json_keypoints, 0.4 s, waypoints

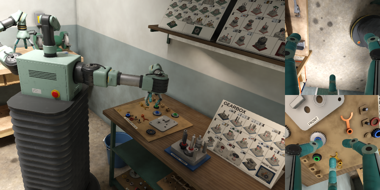R 328 -540 110, -1 0 -100, 18 98 0, 50, tips 0 -33 146, 29 17 146, -29 17 146. L 460 450 321, 0 0 -100, 0 -100 0, 142, tips 0 82 147, 71 -41 147, -71 -41 147. Base. Camera -1051 -624 842, 89 10 -44, 15 -98 9
{"right": {"points": [328.8, -540.1, 230.2, 321.5, -574.5, 110.2, 334.3, -505.2, 110.3], "thumb": [0.0, -33.1, 145.9], "index": [29.0, 16.5, 146.3], "middle": [-28.6, 16.9, 146.3]}, "left": {"points": [460.3, 449.6, 440.7, 460.0, 368.6, 320.8, 460.0, 530.7, 320.7], "thumb": [0.0, 82.0, 146.6], "index": [71.1, -41.0, 146.5], "middle": [-71.1, -41.0, 146.5]}, "base": [0.0, 0.0, 0.000]}

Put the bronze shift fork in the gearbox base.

{"right": {"points": [442.0, -460.8, 190.6, 437.2, -495.3, 70.5, 446.4, -425.6, 70.7], "index": [29.2, 16.5, 146.3], "middle": [-28.8, 16.8, 146.2]}, "left": {"points": [460.2, 450.0, 440.7, 460.1, 368.8, 320.8, 460.1, 530.9, 320.6]}, "base": [-0.1, 0.2, 0.000]}
